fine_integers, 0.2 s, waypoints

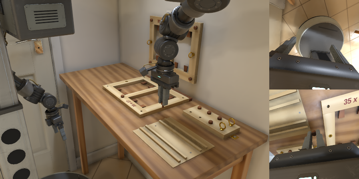R 384 -355 873, 0 0 -100, 12 99 0, 14. L 139 172 540, 11 -15 -98, 0 -99 15, 110. Base. Camera -198 -891 1270, 58 71 -41, 77 -63 0
38411,-35535,87335,1892,31318,-38,1438,13938,17202,54033,29910,83,1633,11000,0,0,0

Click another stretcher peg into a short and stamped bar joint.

34839,-30930,86722,1895,31370,15,37,13937,17212,54027,29907,84,1629,11000,-13,-1,1
